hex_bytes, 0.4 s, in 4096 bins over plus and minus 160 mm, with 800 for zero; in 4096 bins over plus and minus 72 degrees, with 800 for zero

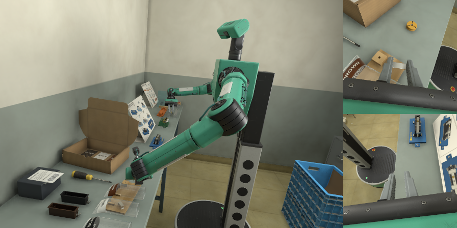R 39 460 1710, 5 67 -74, -100 1 -6, 19. L -109 555 849, -17 65 74, 97 0 23, 28. Base. Camera 623, 3 27 96, 100 -9 0

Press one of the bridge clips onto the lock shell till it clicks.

7FC8007FE800800800D3FB56B3F94C7B9804839FFF800800800
